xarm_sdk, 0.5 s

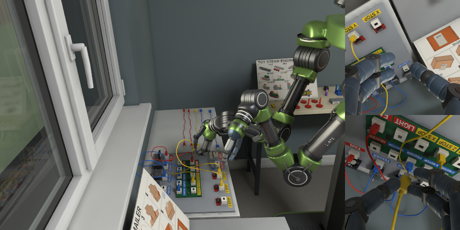R 641 6 152, 51 -4 -86, -40 88 -27, 11, tips 0 -11 145, 12 23 146, -12 12 144. L 532 232 258, 34 11 -93, 47 84 27, 19, tips 0 18 145, 12 -18 147, -12 -17 146. Base. Camera 655 1123 877, 7 -90 -44, -100 -4 -8
right.set_servo_cartesian([640.9, 5.5, 152.0, -162.4, 25.4, -147.9])
right.set_gripper_position(77)
right.move_thumb(0.0, -11.1, 145.2)
right.move_index(11.5, 22.8, 146.4)
right.move_middle(-11.5, 12.2, 143.8)
left.set_servo_cartesian([532.1, 231.6, 258.0, 164.0, 13.4, 146.7])
left.set_gripper_position(127)
left.move_thumb(0.0, 18.5, 145.4)
left.move_index(11.5, -18.0, 146.9)
left.move_middle(-11.5, -16.9, 146.1)
base.move(0.0, 0.0, 0.0)

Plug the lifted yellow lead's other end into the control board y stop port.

right.set_servo_cartesian([651.9, 123.3, 115.9, -160.7, 25.6, -146.9])
right.set_gripper_position(1)
right.move_thumb(0.0, 6.2, 137.2)
right.move_index(11.5, 22.9, 146.3)
right.move_middle(-11.5, -11.4, 130.7)
left.set_servo_cartesian([548.9, 349.0, 319.7, 163.9, 11.9, 137.7])
left.set_gripper_position(126)
left.move_thumb(0.0, 18.1, 145.5)
left.move_index(11.5, -17.9, 146.9)
left.move_middle(-11.5, -17.0, 146.0)
base.move(0.1, -0.1, 0.0)
